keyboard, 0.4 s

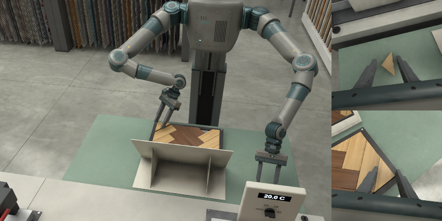R -30 1067 1273, -40 87 -29, -59 0 81, 53. L 448 1082 845, -13 85 -51, -97 0 26, 58. Base. Camera 1953, 0 61 79, 100 0 0

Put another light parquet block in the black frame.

R> f1 x6
